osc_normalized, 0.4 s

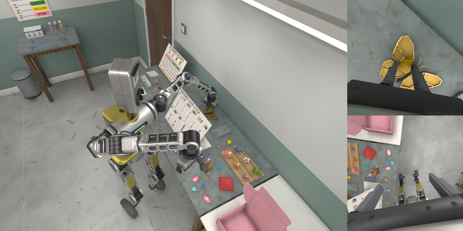R 489 -32 466, 0 0 -100, 0 -100 0, 110. L 125 722 23, 0 6 -100, 100 5 0, 34. Base. Camera 751 -415 1296, -46 50 -73, 73 68 0

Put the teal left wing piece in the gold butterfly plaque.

[0.000, 0.000, 0.000, 0.000, 0.000, 0.000, -1.00, 0.260, -0.187, 0.350, -0.020, 0.000, -0.090, 0.38, 0.000, 0.000, 0.000]
